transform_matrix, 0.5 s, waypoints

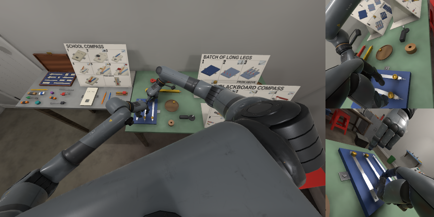R 542 -135 20, -2 15 -99, -14 98 15, 0, tips 35 77 94, 30 110 121, 6 40 65, -13 38 59. L 432 -33 76, 0 1 -100, -34 94 1, 11, tips 17 -27 124, 25 -65 125, 6 -44 75, -13 -41 67. Base. Head -24 61. Camera 109 -26 696, 44 -19 -88, -40 -92 0
right matrix: -0.990 -0.139 -0.019 0.542 -0.141 0.979 0.147 -0.135 -0.002 0.148 -0.989 0.020; gripper: 0.000; thumb: 0.035 0.077 0.094; index: 0.030 0.110 0.121; middle: 0.006 0.040 0.065; ring: -0.013 0.038 0.059
left matrix: -0.940 -0.341 -0.001 0.432 -0.341 0.940 0.008 -0.033 -0.002 0.008 -1.000 0.076; gripper: 0.011; thumb: 0.017 -0.027 0.124; index: 0.025 -0.065 0.125; middle: 0.006 -0.044 0.075; ring: -0.013 -0.041 0.067
base: 0.000 0.000 0.000
head: -0.413 1.073

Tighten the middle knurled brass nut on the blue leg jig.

right matrix: -0.990 -0.139 -0.018 0.542 -0.141 0.981 0.135 -0.135 -0.001 0.136 -0.991 0.017; index: 0.031 0.106 0.122
left matrix: -0.940 -0.341 -0.001 0.432 -0.341 0.940 0.008 -0.033 -0.002 0.008 -1.000 0.036; index: 0.025 -0.066 0.125
